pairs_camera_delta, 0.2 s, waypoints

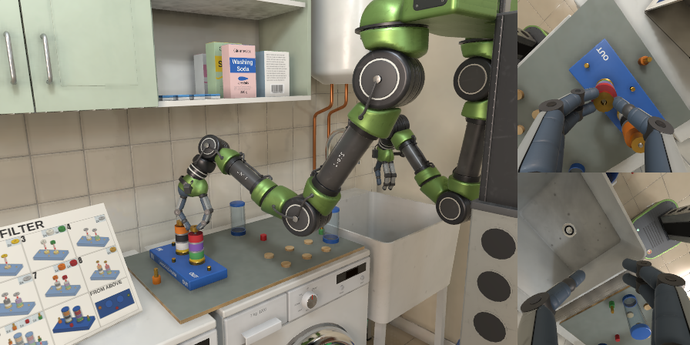R 474 42 1459, 3 98 21, 14 20 -97, 52, tips 0 -35 145, 12 34 147, -12 34 146. L -191 157 1147, 5 100 2, -99 4 13, 20, tips 0 21 145, 12 -15 145, -12 -17 145. Base. Camera 546, -3 -98 -21

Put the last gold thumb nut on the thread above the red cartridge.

R: position x=+0 y=+0 z=+0 grip=+1 thumb thumb_x=+0 thumb_y=+0 thumb_z=+0 index index_x=+0 index_y=+1 index_z=+0 middle middle_x=+0 middle_y=+0 middle_z=+0 | L: position x=+0 y=+1 z=+1 rotation rx=+0.1 ry=+1.4 rz=+0.3 grip=-15 thumb thumb_x=+0 thumb_y=-13 thumb_z=-5 index index_x=+0 index_y=+10 index_z=-3 middle middle_x=+0 middle_y=+12 middle_z=-4
